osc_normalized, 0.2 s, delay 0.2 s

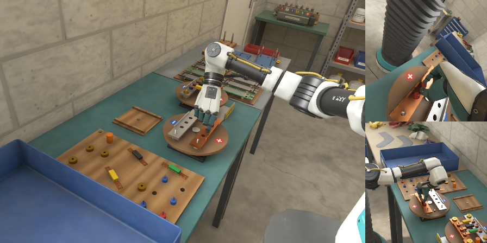R 336 -512 84, 0 1 -100, -13 99 1, 4, tips 15 33 124, 16 59 125, 6 45 62, -10 43 56, -22 42 51. Base. Camera 252 235 598, 19 -81 -56, -95 -30 12

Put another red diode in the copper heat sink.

[-0.001, -0.001, 0.004, 0.000, 0.000, 0.000, 0.93, -0.007, -0.093, 0.029, -0.015, 0.099, 0.034, 0.000, 0.000, 0.000, 0.000, 0.000, 0.000, 0.000, 0.000, 0.000, 0.000, 0.000, 0.000]
